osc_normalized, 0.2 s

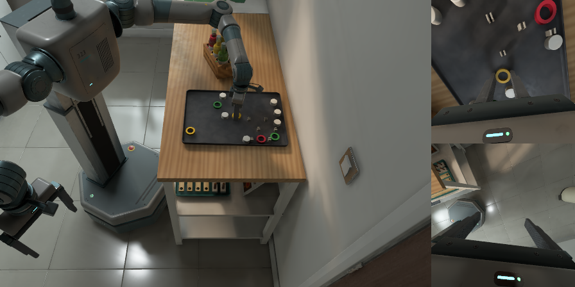R 415 -552 1151, 0 0 -100, 0 -100 0, 128. L 602 291 879, 0 0 -100, 24 -97 0, 40. Base. Camera 903 -629 1941, -24 54 -80, 89 45 4

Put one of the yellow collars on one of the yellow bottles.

[0.000, 0.000, 0.000, 0.000, 0.000, 0.000, -1.00, -0.002, 0.006, 0.097, 0.011, 0.002, -0.001, 0.53, 0.000, 0.000, 0.000]
